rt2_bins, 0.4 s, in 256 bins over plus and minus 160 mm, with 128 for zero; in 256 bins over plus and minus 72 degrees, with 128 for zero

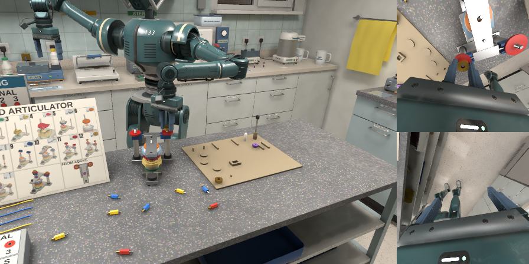R 375 -301 341, 0 0 -100, 0 -100 0, 110. L 434 320 151, 2 0 -100, -3 -100 0, 25. Base. Camera 1299 813 600, -83 -35 -43, -40 92 3

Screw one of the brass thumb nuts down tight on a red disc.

0 128 128 128 128 128 128 0 128 128 128 128 128 42 204 128 128 128
